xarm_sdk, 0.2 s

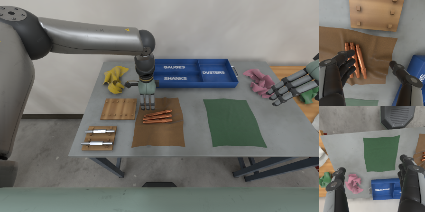R 405 -445 288, 0 0 -100, 0 100 0, 126, tips 0 -75 145, 23 74 147, 0 74 147, -23 74 147. L 551 53 83, 0 0 -100, 100 1 0, 83, tips 0 53 145, 23 -48 147, 0 -48 147, -23 -48 147. Base. Head 0 54. Camera 128 -2 625, 58 0 -81, 0 -100 0
right.set_servo_cartesian([405.3, -445.5, 287.8, 179.9, -0.1, -180.0])
right.set_gripper_position(850)
right.move_thumb(0.0, -75.3, 145.1)
right.move_index(23.0, 73.6, 146.7)
right.move_middle(0.0, 73.6, 146.7)
right.move_ring(-23.0, 73.6, 146.7)
left.set_servo_cartesian([551.5, 52.7, 82.5, -179.7, -0.1, 90.4])
left.set_gripper_position(560)
left.move_thumb(0.0, 53.0, 145.1)
left.move_index(23.0, -47.8, 146.7)
left.move_middle(0.0, -47.8, 146.6)
left.move_ring(-23.0, -48.1, 146.7)
base.move(0.0, 0.0, 0.0)
head.move(0.0, 54.4)

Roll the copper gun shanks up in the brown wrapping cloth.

right.set_servo_cartesian([405.1, -445.6, 287.9, 180.0, -0.1, -180.0])
left.set_servo_cartesian([562.2, 60.7, 83.4, -179.8, -0.1, 90.5])
left.set_gripper_position(493)
left.move_thumb(0.0, 47.7, 145.1)
left.move_index(23.0, -42.8, 146.7)
left.move_middle(0.0, -42.7, 146.6)
left.move_ring(-23.0, -43.1, 146.7)
base.move(0.0, -0.1, 0.0)
head.move(-0.2, 54.4)
